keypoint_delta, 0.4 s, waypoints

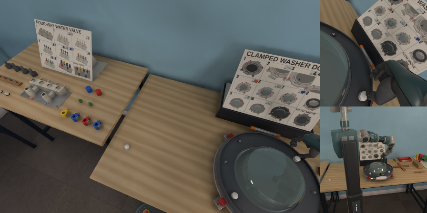R 609 690 241, 0 100 0, -18 0 98, 32, tips 15 23 124, 23 70 126, 7 70 125, -10 40 66, -21 39 59. Base. Camera 1608, 0 82 57, 100 0 0

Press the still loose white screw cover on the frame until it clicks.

R503512497499501504500501495t500500500r500500499l500500499 B500500500
